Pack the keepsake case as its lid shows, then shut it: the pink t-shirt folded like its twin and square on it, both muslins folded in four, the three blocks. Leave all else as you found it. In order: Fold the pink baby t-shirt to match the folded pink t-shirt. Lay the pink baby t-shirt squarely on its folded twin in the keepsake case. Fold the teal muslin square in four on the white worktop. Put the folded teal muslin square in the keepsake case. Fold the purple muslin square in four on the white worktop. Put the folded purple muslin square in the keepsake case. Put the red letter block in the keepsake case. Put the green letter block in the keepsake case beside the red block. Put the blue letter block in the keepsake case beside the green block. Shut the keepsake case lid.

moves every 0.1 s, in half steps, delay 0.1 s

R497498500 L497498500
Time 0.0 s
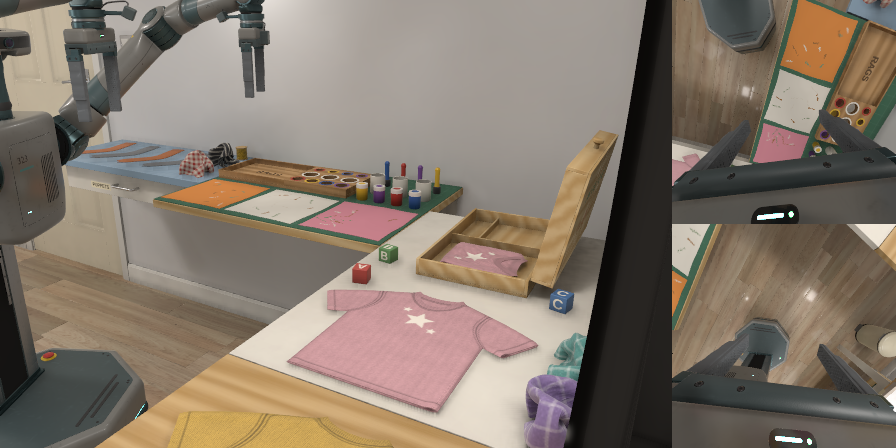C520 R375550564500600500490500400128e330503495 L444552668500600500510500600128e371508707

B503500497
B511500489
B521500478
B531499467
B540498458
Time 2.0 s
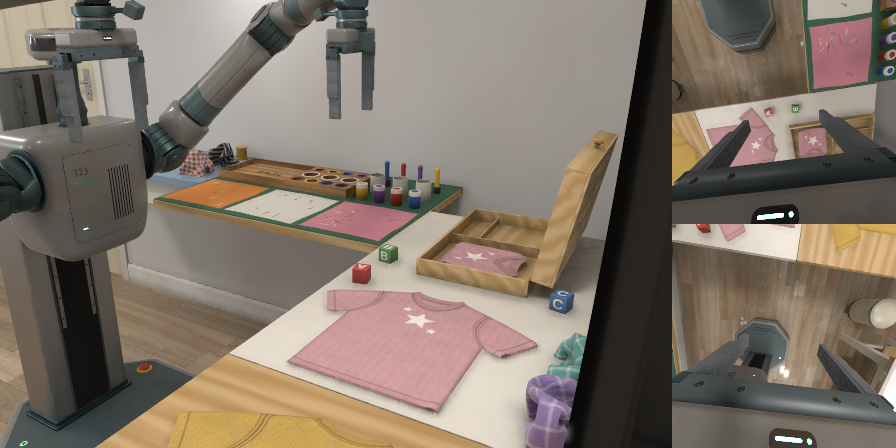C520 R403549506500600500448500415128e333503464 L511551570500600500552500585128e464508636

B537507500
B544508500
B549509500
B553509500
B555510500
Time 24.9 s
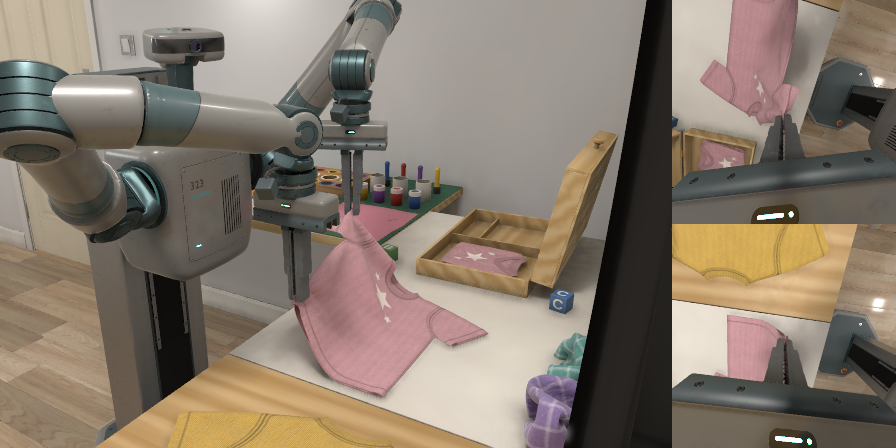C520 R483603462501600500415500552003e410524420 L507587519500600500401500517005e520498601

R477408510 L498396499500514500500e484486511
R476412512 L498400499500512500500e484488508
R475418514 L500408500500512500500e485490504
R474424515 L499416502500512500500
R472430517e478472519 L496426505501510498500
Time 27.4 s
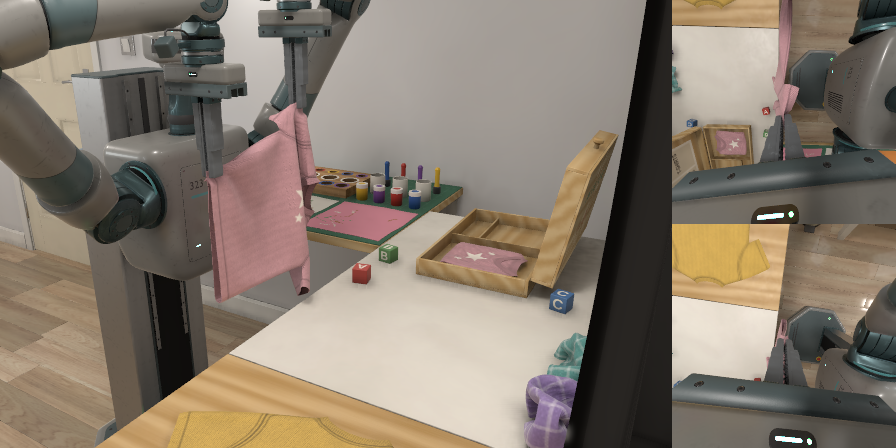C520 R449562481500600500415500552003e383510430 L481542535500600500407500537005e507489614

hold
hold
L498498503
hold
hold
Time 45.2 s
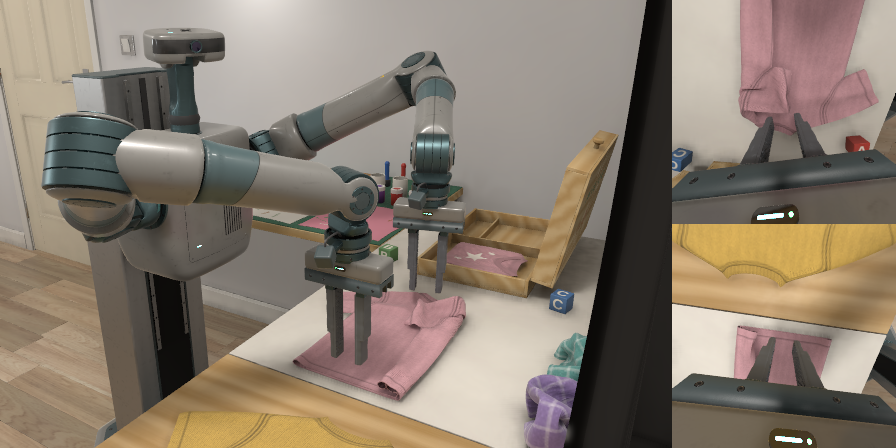C520 R500628453500600500415501552032e426538417 L545628510500600500406500534039e549535592

R440506537 L529510512500528497500
R453508530 L517516508500518500500
R462510524 L508524503500510500500
R467512520 L503528502500508500500
R471512518e494502495 L502530501500506500500
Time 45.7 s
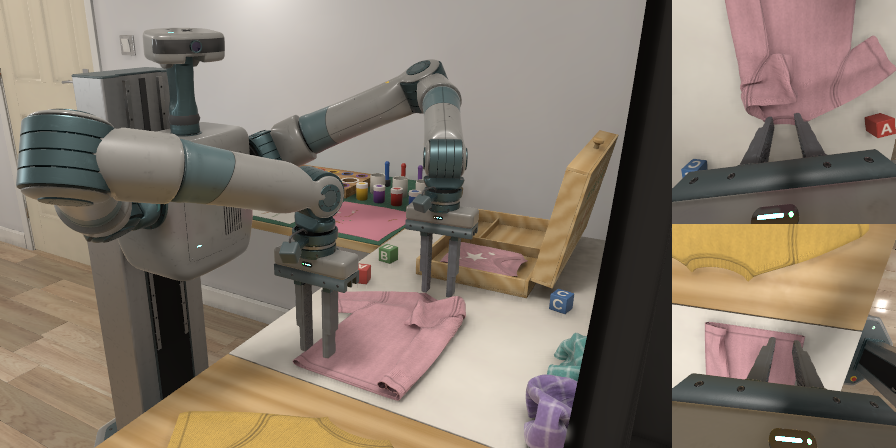C520 R490630459500600500415500552032e421538415 L550632511500600500412500547039e551540594

R476514515e495500496 L502530501500508500500
R480514513 L502526501
R486514509 L502518504500506500500
R491514506 L502510507
R496514502 L506504512
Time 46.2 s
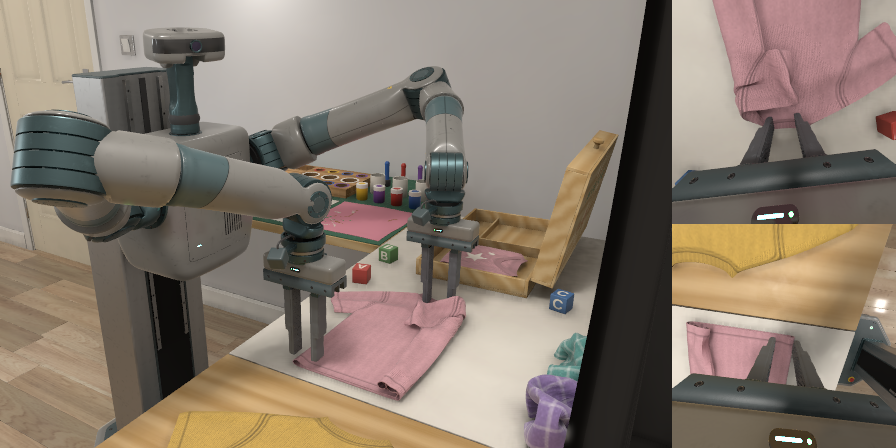C520 R486634461500600500415500552032e421539415 L550637512500600500414500551039e553543593

R499516502 L508500516
R500516503 L508498519
R500514503 L508498516
R499510502 L505498514
L503494510500504500500e498494503
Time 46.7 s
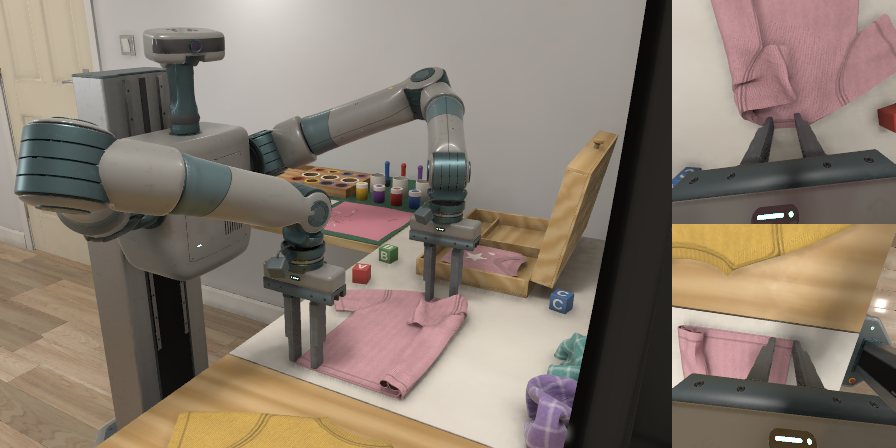C520 R486637461500600500415500552032e422540414 L552637515500600500414500552039e553543596

L498486506500508500500e496490502
L495476504500510500500e496488502
L490464503501510498500
L488454506501510498500
L486452505500508500500
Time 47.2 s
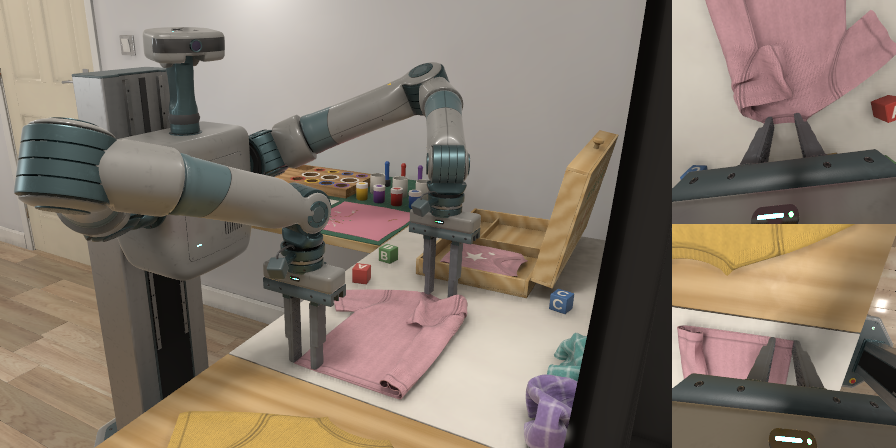C520 R486637461500600500415500552032e422540414 L551632516500600500418500557039e552540597

L489464504
hold
L498494503500502500500
L499498502
hold
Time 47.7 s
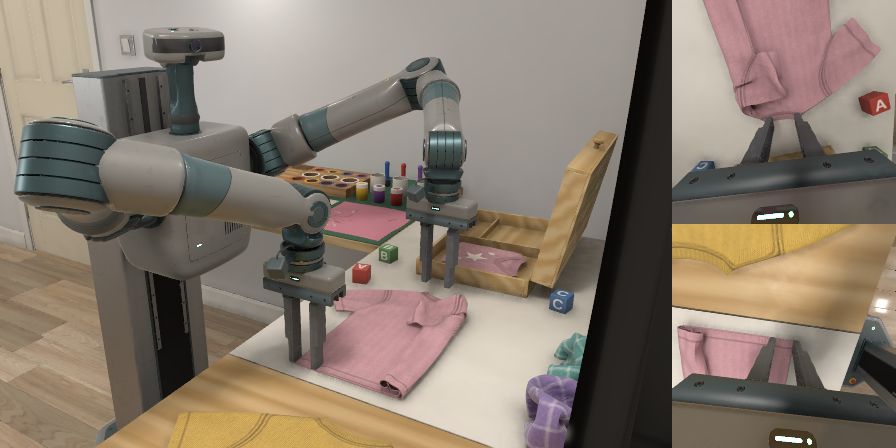C520 R486637461500600500415500552032e422540414 L550627516500600500420500559039e551538599

hold
L456498505500488500500
L416498509500476500497
L386498512500468500500e478462486
L385498514500466500500e476460482
L390500513500466500500e475460476
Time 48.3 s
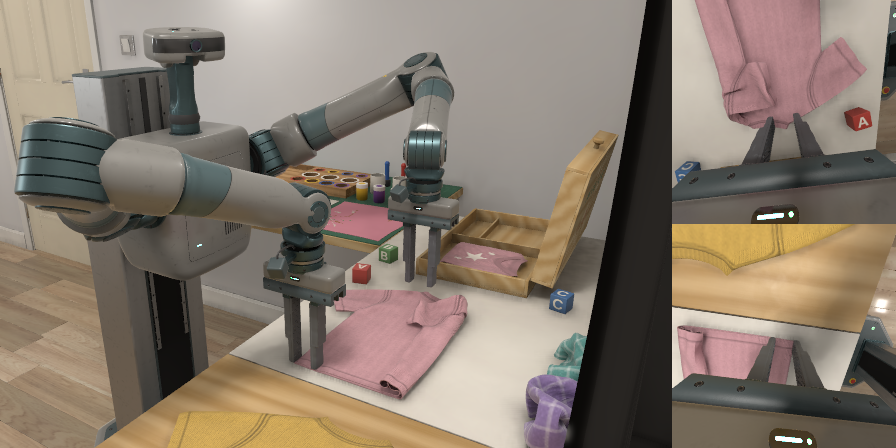C520 R486637461500600500415500552032e422540414 L536627517501600500412501548036e548532597

L399500512499466502500e476464475
L407500511499466502500
L414498511500464503497
L424498511500464503500
L433500510499466502500
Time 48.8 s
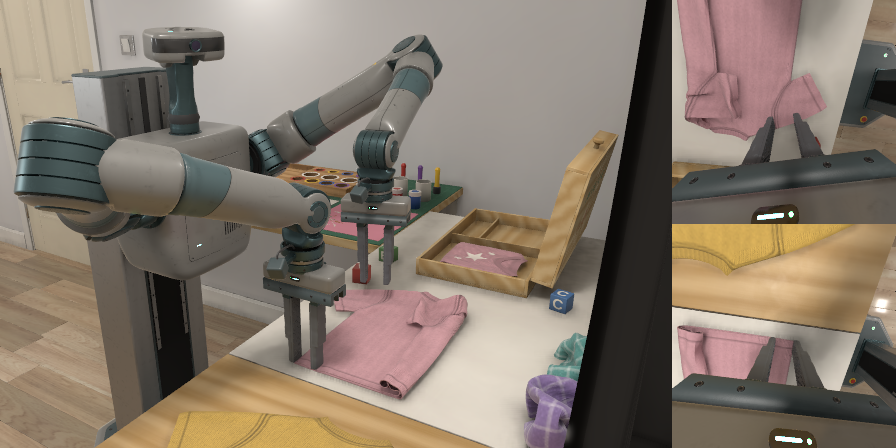C520 R486637461500600500415500552032e422540414 L515627520501600500403501523033e542524591

L440508510500472500500
L444518508500476500500
L454530508500478500500e484492465
L465536506499480502500e488498466
L479534504
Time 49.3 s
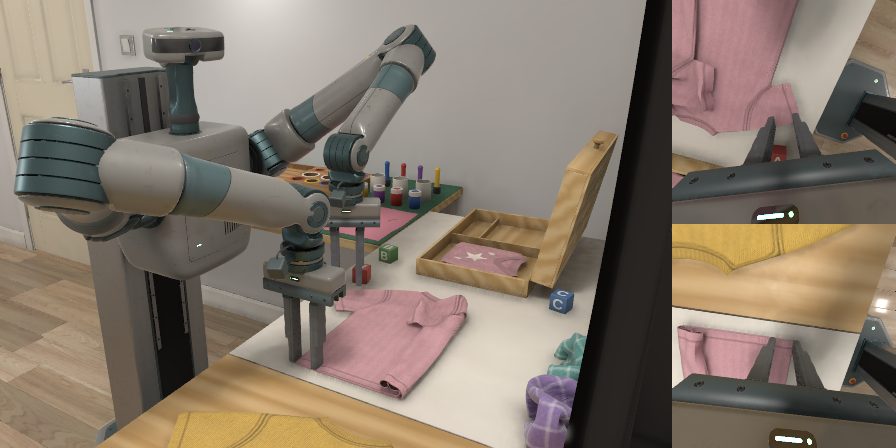C520 R486637461500600500415500552032e422540414 L503631521501600500400501503033e538520585

L490528503
L496524502500498500500
R499502502500500500500 L498520503
L499512502
hold
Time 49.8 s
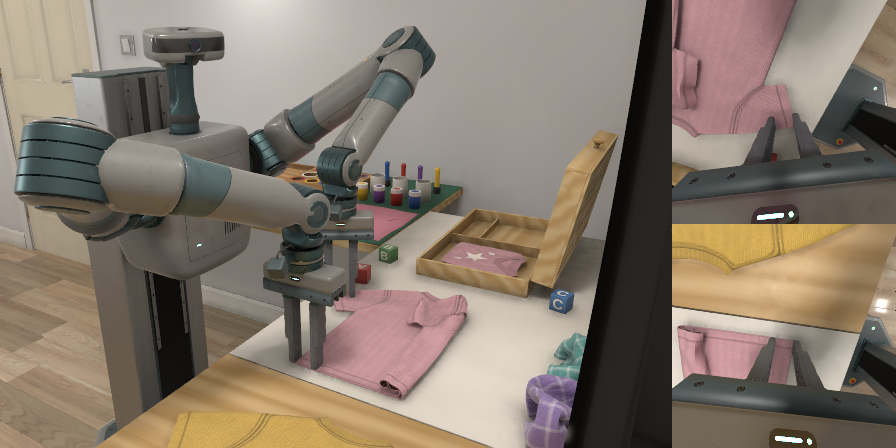C520 R486637461500600500415500552032e422540414 L502637522501600500400501499033e538521581

hold
hold
R499502502500500500494 L499502502500500500494
hold
hold
L500502503500500500497
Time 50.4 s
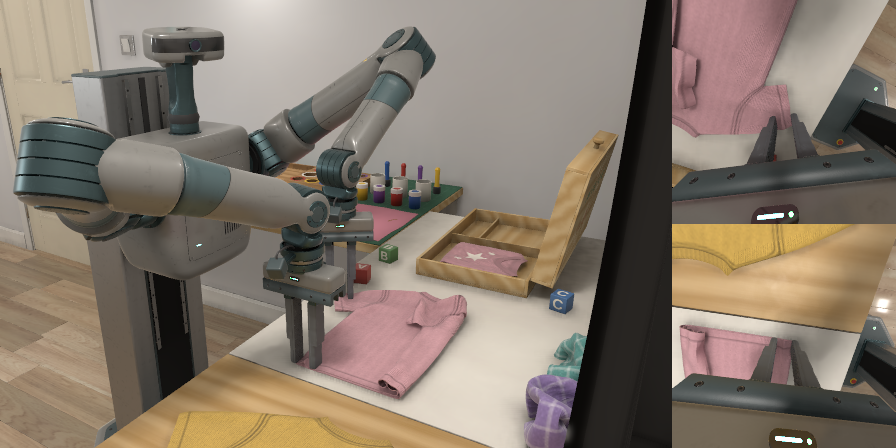C520 R486637461501600500415501552026e422540414 L502637521501600500400501499027e538521581

L500502503500500500490
hold
L499502502500500500509
hold
hold
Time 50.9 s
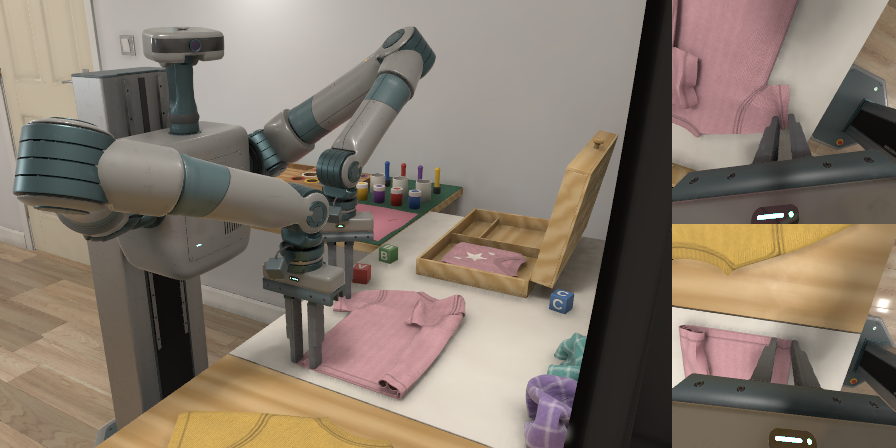C520 R486637461501600500415501552026e422540414 L502637521501600500400501498026e538521581

hold
R497502500502500501494 L500502503500502500495
hold
hold
L499502502500500500497
hold
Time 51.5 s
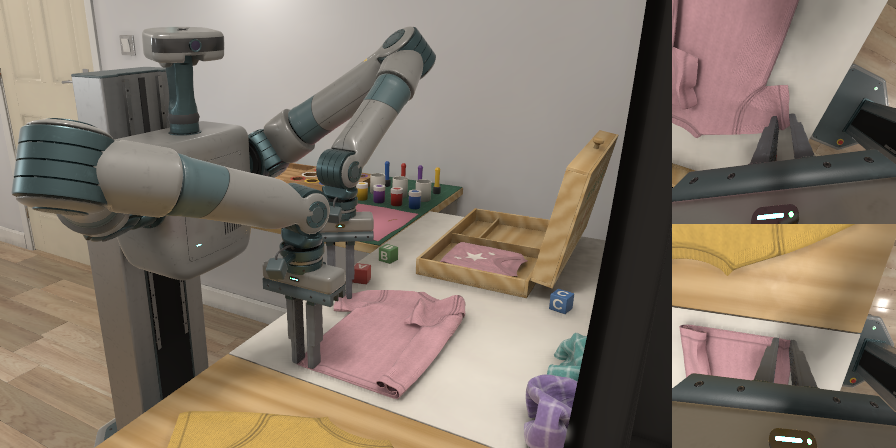C520 R486637461501600500415500552020e421541414 L502637522501600499400501499018e538522581

hold
R498502503499500502494 L500502503502500501496
hold
hold
hold
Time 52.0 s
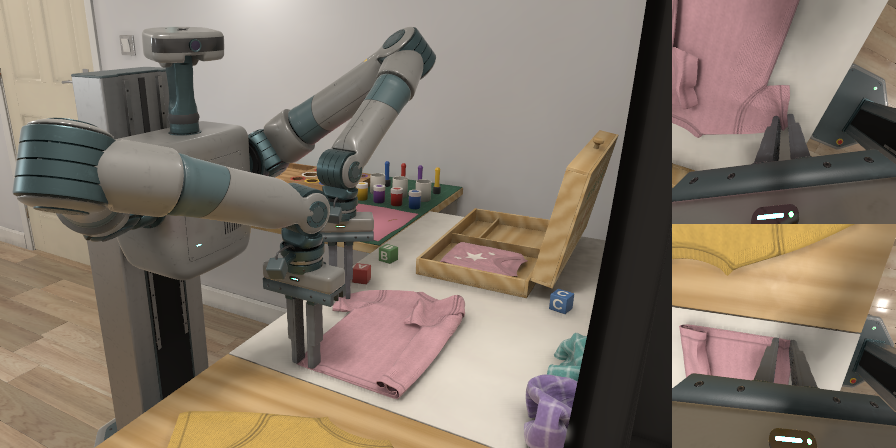C520 R486637461500600500415501552020e422540414 L502637521500600500400500499014e538522581

hold
hold
R497502500502500501493 L499502502500500500493
R497502500502500501493 L499502502500500500493
R499502502500500500495 L499502502500500500494
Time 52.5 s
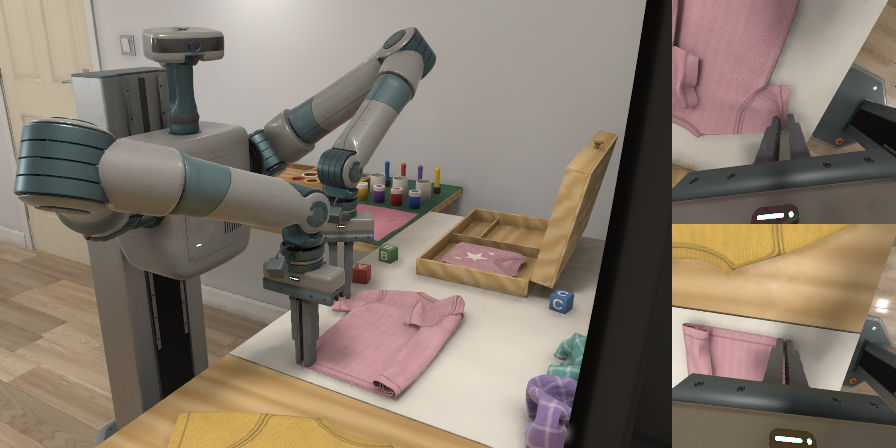C520 R486637461500600500415500552005e422540414 L501637521500600500400500499005e538522581

hold
hold
hold
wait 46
R499494502 L502484501500508500500
R499488502 L504466501500514500500
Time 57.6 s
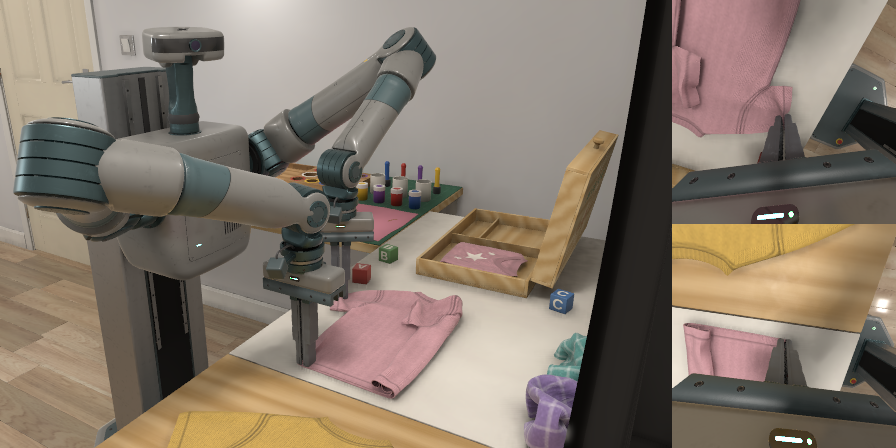C520 R486637461500600500415501552002e422540414 L501637521500600500400500499005e538522582

R502484501 L508450499498520499500
R502480501 L510444497498522499500
R504480501 L514442495500522500500
R504480501 L518444493500522500500
R507480498 L525442486500526500500e502496524
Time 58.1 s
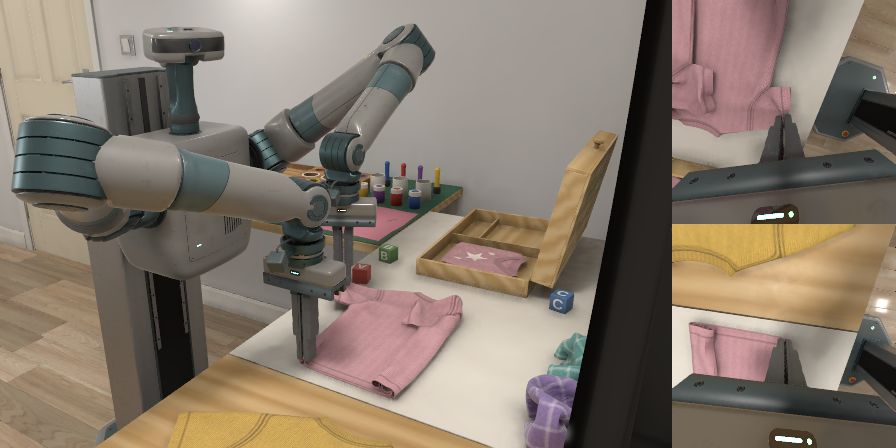C520 R487634461500600500415500552002e421539415 L504627521500600500401500514005e539520588

R508480496 L532440481500528500500
R509480494 L540442477500532500500
R512482494e505492506 L548446473500532500500
R515486494e508492506 L554456471500532500500
R516488492 L558462466500532500500
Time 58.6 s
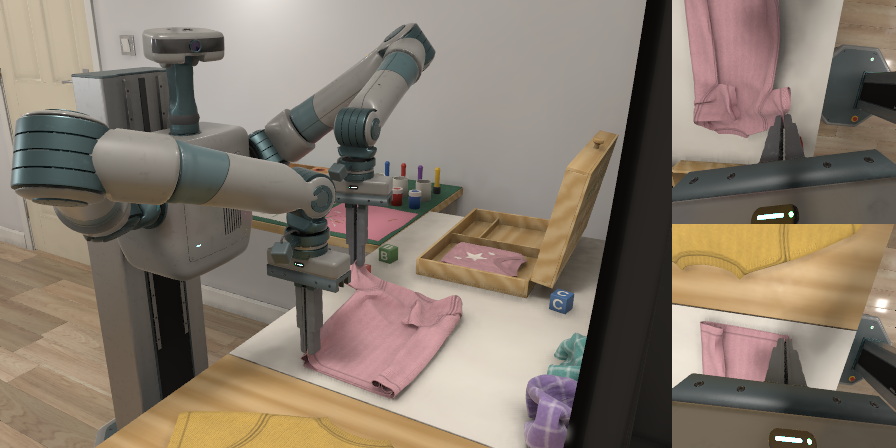C520 R489630460500600500415500552002e421537416 L512615516500600500406500535005e540521592

R517490490 L559472464500532500500
R517492490 L563480462500532500500
R517496490 L563492462500532497500
R517498490 L565502464500532497500e514532475
R517500490 L562510464498532499500e513534472
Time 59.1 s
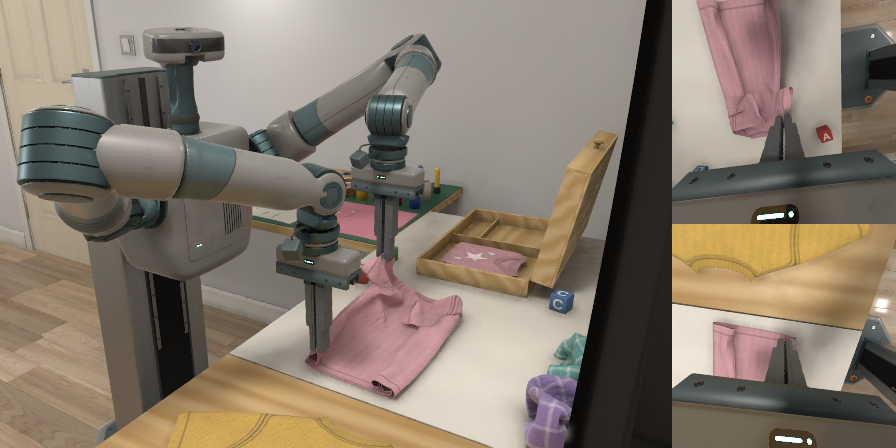C520 R493628457500600500415500552002e423537416 L525610507500600500418500557005e544527588

R516502492 L562516464498532499500
R516506492 L560526467498532499500
R516508492 L556536469498534499500
R512510494 L549544472498534499500
R511512496 L541550476501532498500
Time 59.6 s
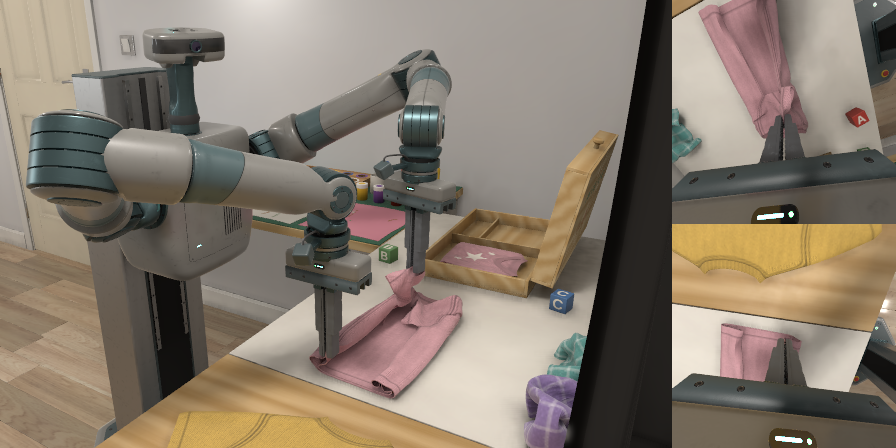C520 R497630455500600500415500552002e425539416 L539615499500600500434500575005e547536583

R507510498 L532550481501528498500
R504510498 L524550488500524497500
R501508498 L518550493498522499500
R500506500 L512546497498520499500
L506532499498514499500
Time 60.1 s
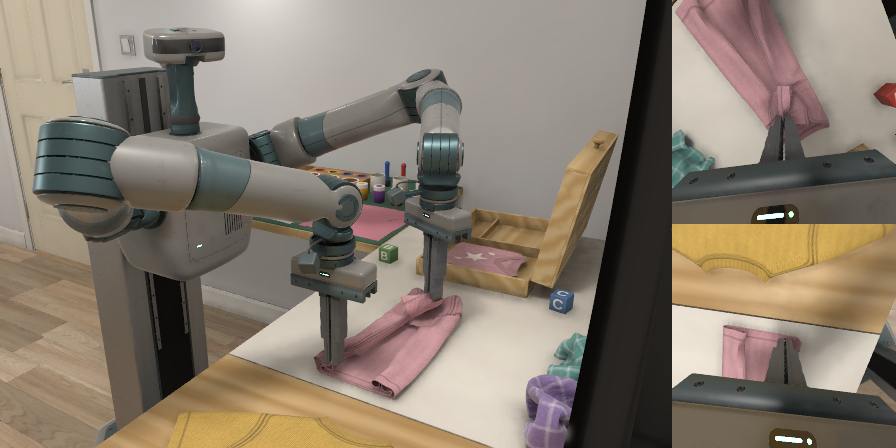C520 R498632454500600500415500552002e426540416 L545627496500600500451500587005e550545579

R499502502
L499504502
hold
R500498503
hold
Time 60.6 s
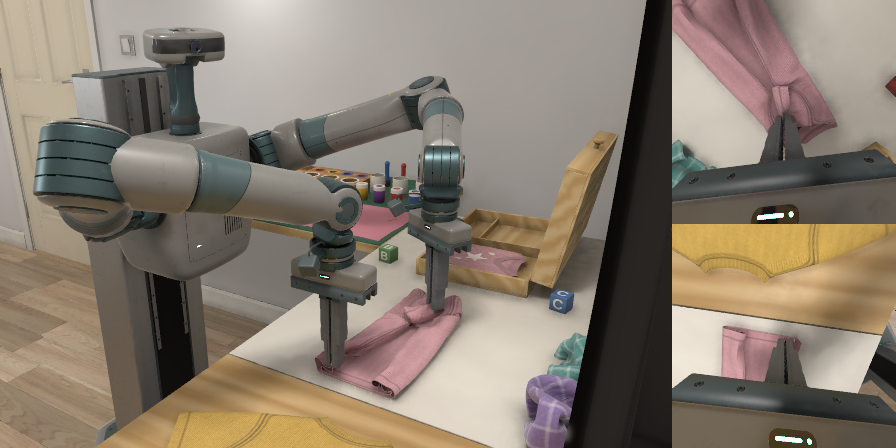C520 R498633454500600500415500552002e426541416 L545630495501600500455501589005e551546579

hold
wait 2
R494494488 L498494503
R491488476 L495492506500498500500
R487486468e476498492 L494492508
R486486469 L492492507500496500500
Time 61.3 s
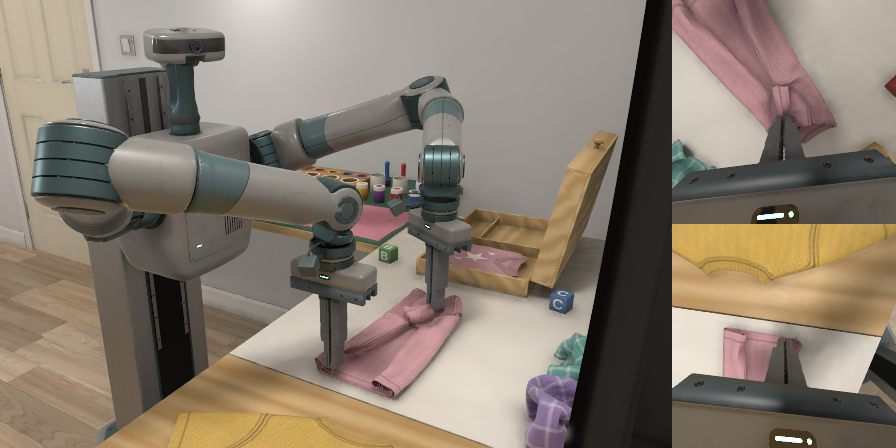C520 R497632452500600500415500552002e423541415 L545629496501600500454501589005e551546580

R488486476 L494494508e498494499
R487488480 L494496508500496500500e497494500
R484490488 L494498508500496500500
R478492496 L494498508
R468490506 L494498508500496500500
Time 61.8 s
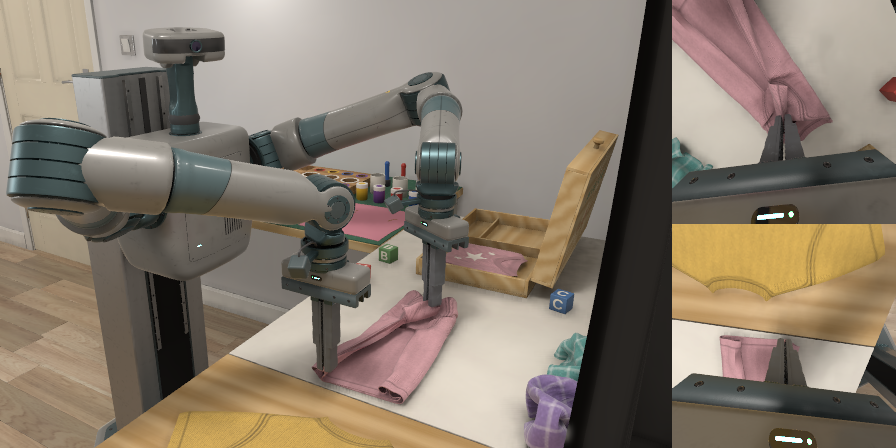C520 R494630447500600500415500552002e418540413 L544629497501600500452500588005e550544581

R460492513 L494500508500496500500
R458492516 L494502508500496500500
R460494517 L494502508500496500500
R467496520 L494504508
R475500526 L495504506
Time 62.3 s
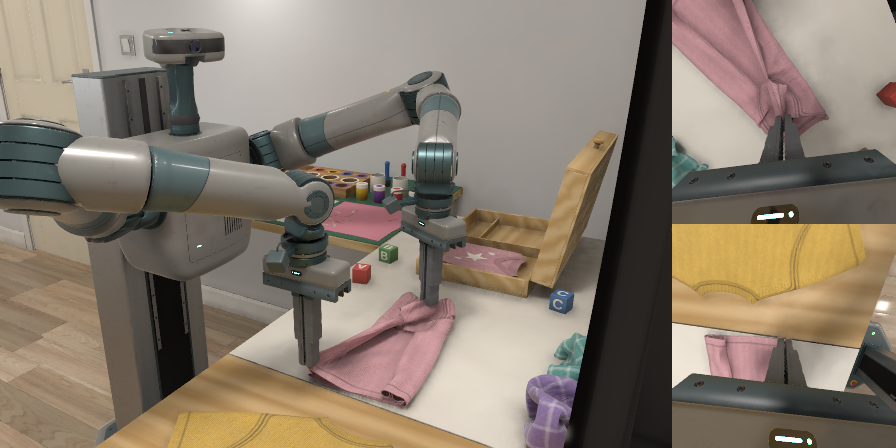C520 R487629449501600500415501552002e412540412 L543629498500600500449500586005e550544582

R486502535 L495504506
R495502544e524488511 L495506506
R503502550e536486515 L495506506
R506504552e541486516 L495508506
R506502539
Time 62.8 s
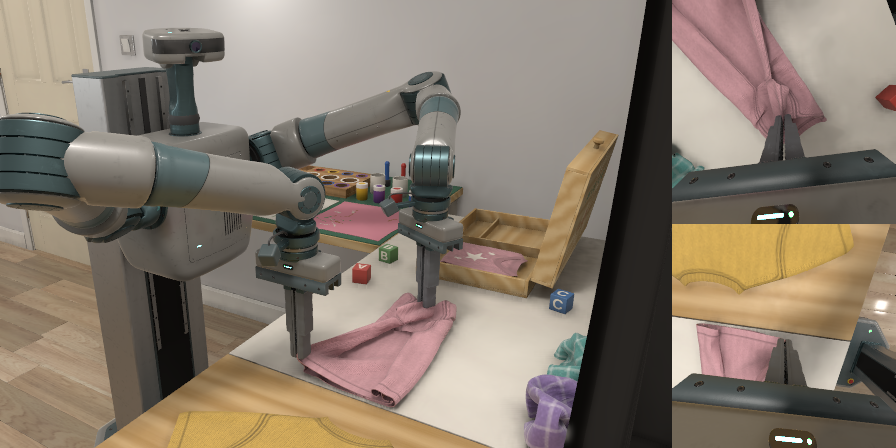C520 R485629457500600499415501552002e417537414 L542631499500600500449500586005e551544582

hold
hold
hold
hold
hold
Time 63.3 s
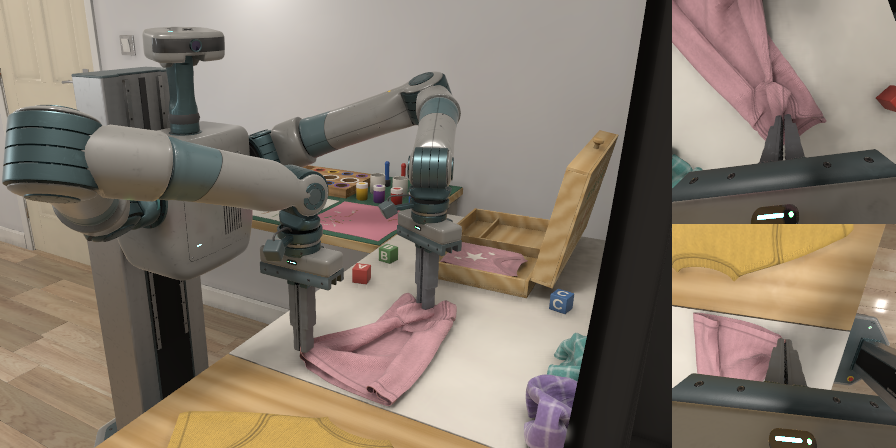C520 R485630461500600500415500552002e418537415 L541631499500600500449500586005e551544582

R500494500 L487484500500492500500
R500490497 L473470500500484500500
R501486496 L463460500500480500500
R502486494 L459460502500478500500
R504486491 L458462503500478500500
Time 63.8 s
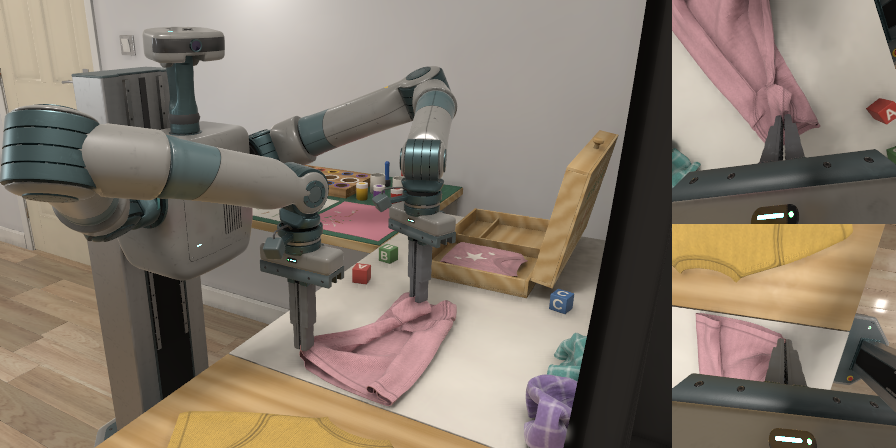C520 R486628460500600500415500552002e418537415 L536626499501600500440500580005e549540581

R506486489 L458464506499476502500
R507484490 L458464509499476502500
R508484489 L456464512500476500500
R512484487 L452464517500474500500e479462502
R515484484 L448464519500470500500
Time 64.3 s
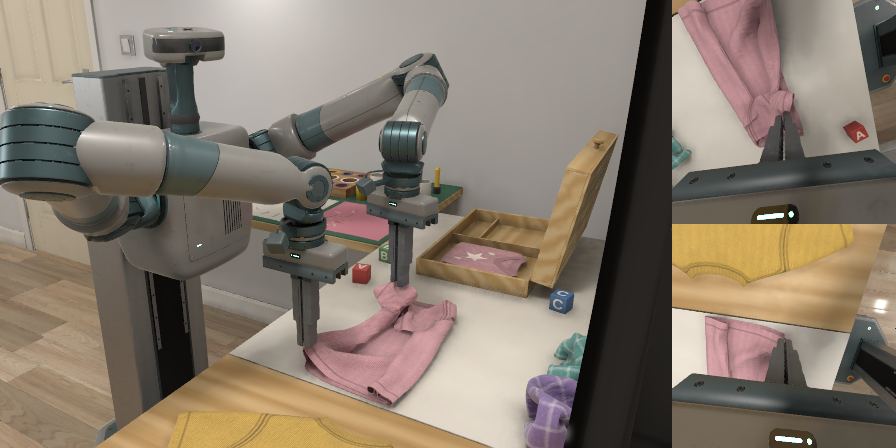C520 R488625457500600500415500552002e417536415 L527618501501600500427501568005e545532582

R516484482 L451468518499466502500
R522486481 L461474516500470503500
R525494484 L482486507502488501500
R526500485e519502504 L504498498502512501500
R526506485e522504504 L525508486500528500500
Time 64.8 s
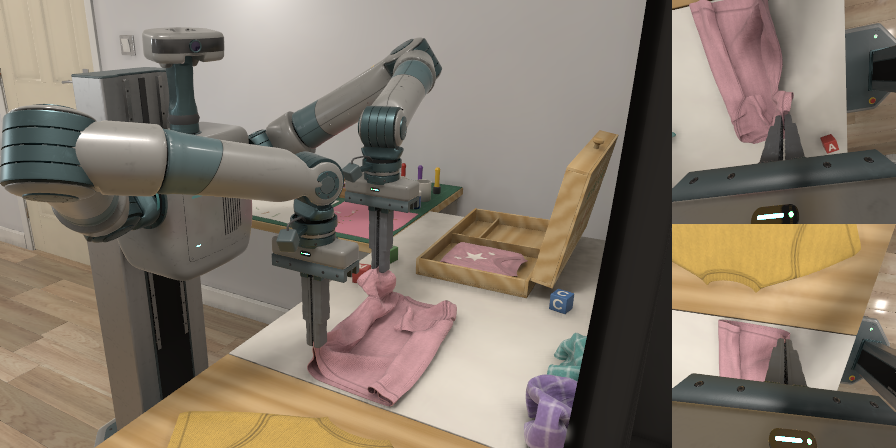C520 R492623453500600500415500552002e419537415 L520614503500600500418500557005e542527583

R526508485e522506504 L538514479500534500500
R525510486 L542516477500534500500
R522512487 L542518477500534500500
R520512490 L536522479498528499500
R516512492 L530524483498522499500
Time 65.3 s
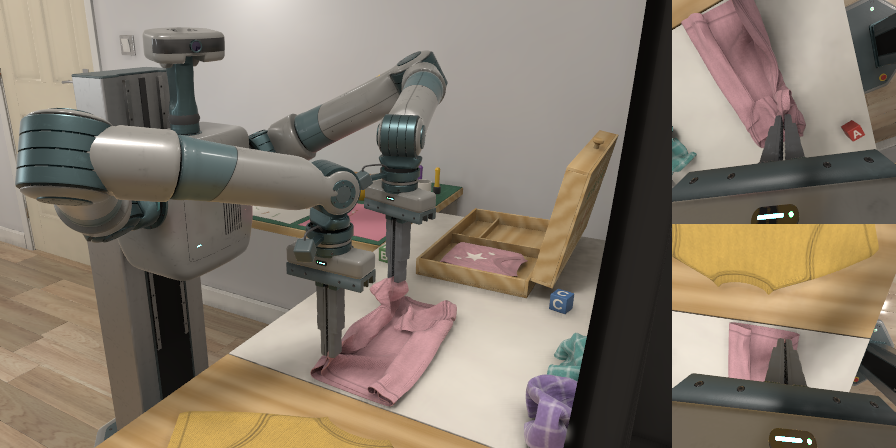C520 R498626449500600500415500552002e422538416 L529618497500600500434500575005e545535580

R515514494 L525528486498518499500
R513516492 L523530490500518500500
R512518494 L521536488500518500500
R511518496 L520538490498518499500
R508520496 L516542492498518499500e508530486
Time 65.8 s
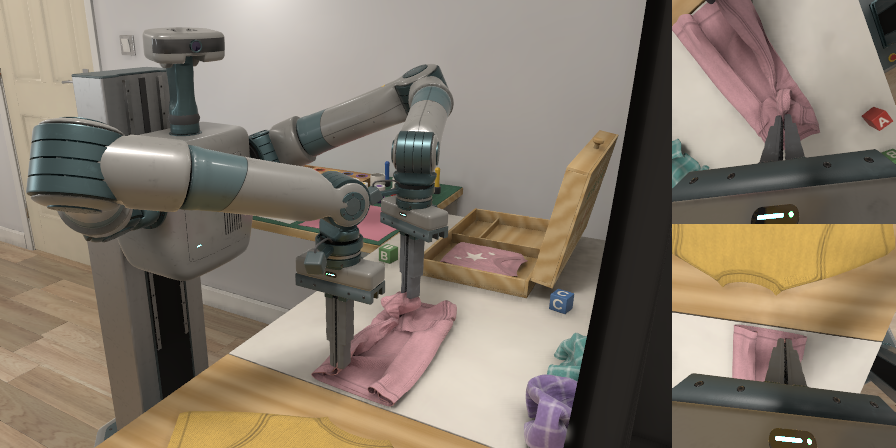C520 R501630448500600500415500552002e425541415 L534625494500600500446500584005e548541577

R504520498 L515540494498516499500
R503514500 L508528496
L503514500
hold
hold
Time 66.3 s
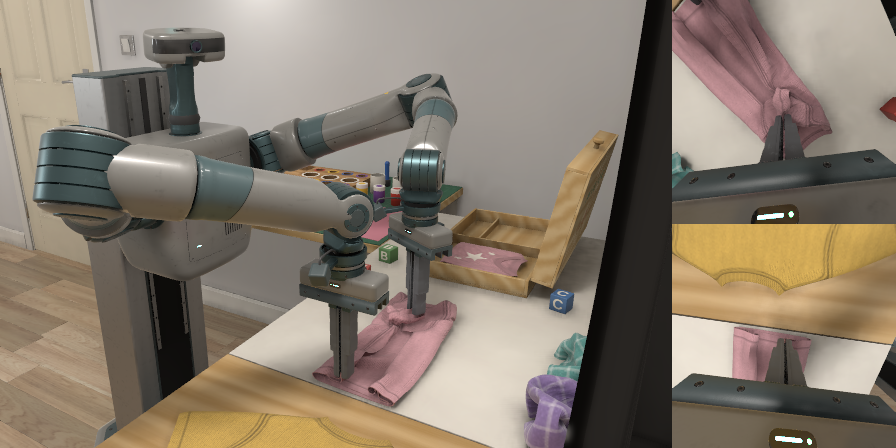C520 R502633447500600500415500552002e426542415 L536631493500600500452500587005e549545576

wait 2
L500498500500502500500
L502500504
R496500502 L506500512
L507502518
L507500518
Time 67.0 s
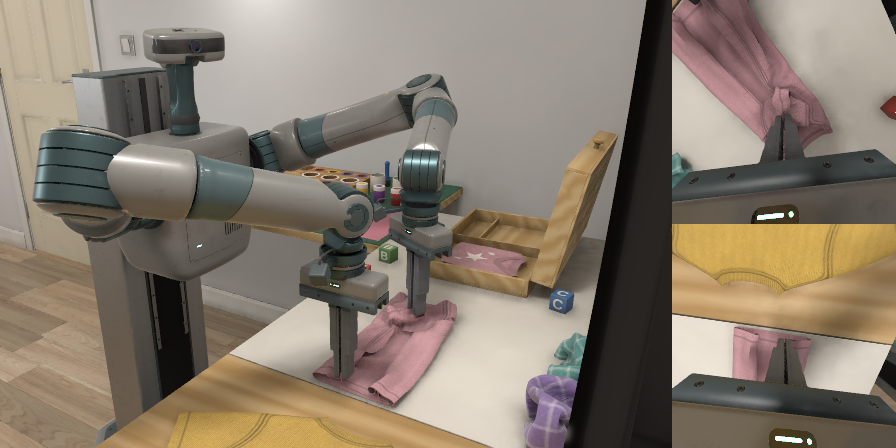C520 R502633447500600500415500552002e426542415 L537631494500600500452500588005e549545577

R499500502 L506500512
hold
R500498500500500500515 L503498502500500500515
R503496500 L503498500
R503496500500500500508 L504498498500500500525
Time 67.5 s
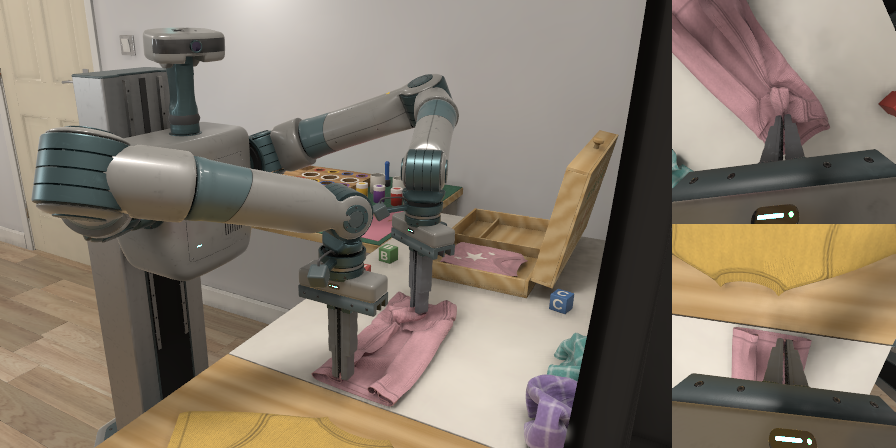C520 R502633447500600500415500552017e426543415 L538632496500600500452500588018e550545578

L502498497
R502494501500500500504 L502494497
R500486503 L501486498
R500474503500500500503 L503476500500500500504
R499462504e500482507 L504464498
